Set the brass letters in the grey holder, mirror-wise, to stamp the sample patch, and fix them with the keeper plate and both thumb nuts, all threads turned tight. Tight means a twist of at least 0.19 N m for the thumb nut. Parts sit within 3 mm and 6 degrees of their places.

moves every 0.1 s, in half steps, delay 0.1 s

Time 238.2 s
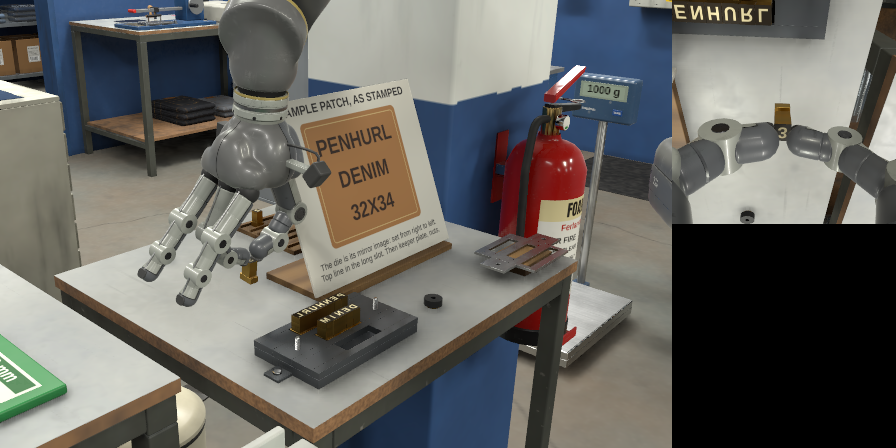C520 R479586449489599506431497427005t500484658i530610668m500512661r470617663e555443441

R597494475502498502500
R597498479
R590508485
R574522489500500500500
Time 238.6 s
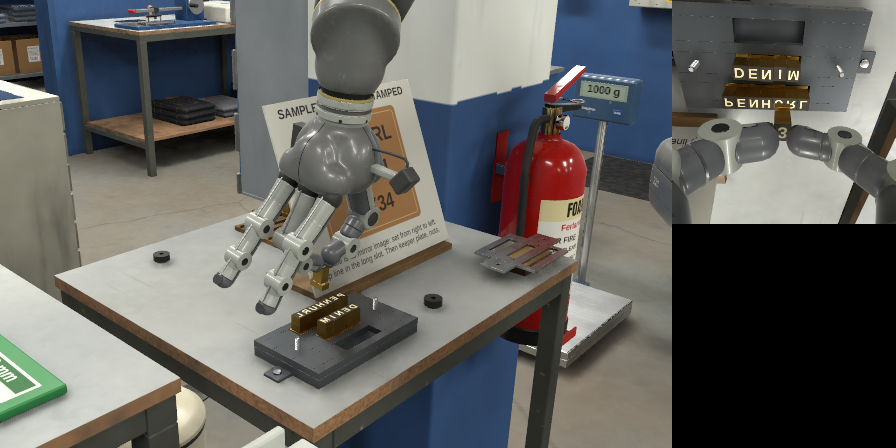C520 R501585444487599507432496427005t500484658i530610668m500512661r470617663e567435436

R550538492
R526546497
R510542502
R504532502
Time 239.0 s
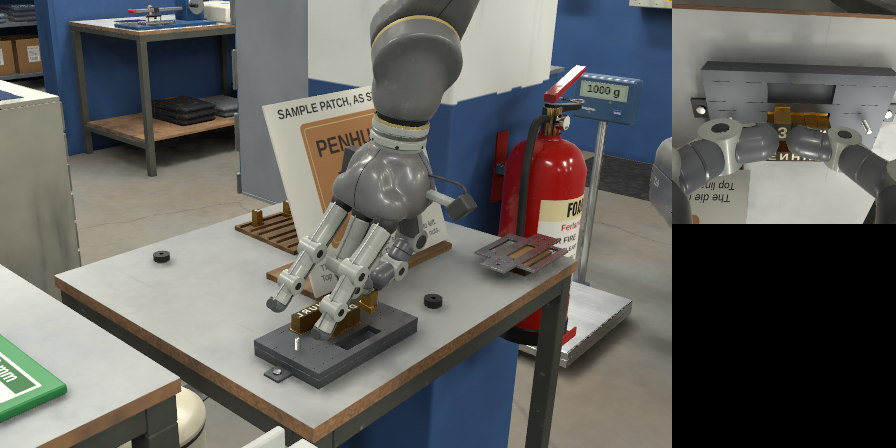C520 R510594442487599507432496427005t500484658i530610668m500512661r470617663e563437435

R504516502
hold
R500500500
hold
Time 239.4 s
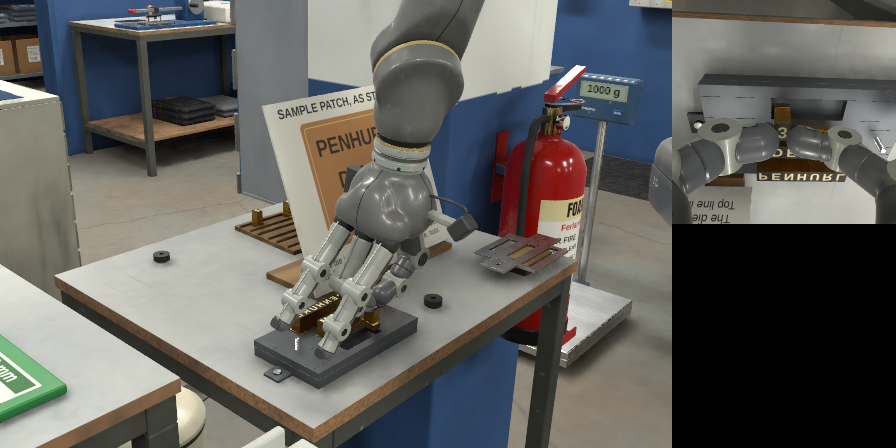C520 R511597443487599507432496427005t500484658i530610668m500512661r470617663e561438435

hold
R500502502502500500500
R502506502
R502508500
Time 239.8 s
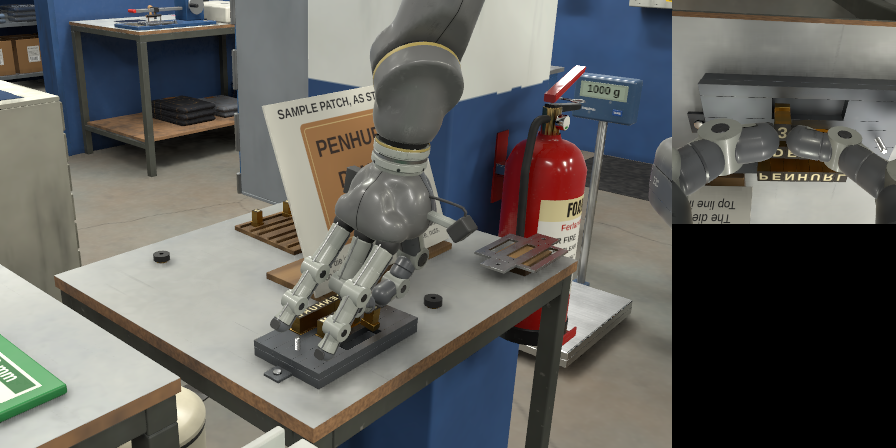C520 R511597443487599508432497427005t500484658i530610668m500512661r470617663e560439434

R500506500
R502502498
R502502498500500498500
R500504502498500496500
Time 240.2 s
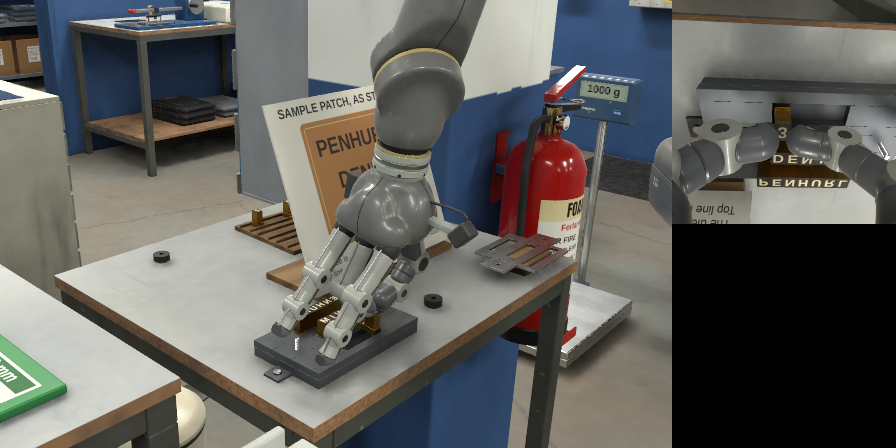C520 R511598443488599508432497427005t500484658i530610668m500512661r470617663e559439434

R498506504494500492500
R496506506490500490500
R496506506488500488500
hold
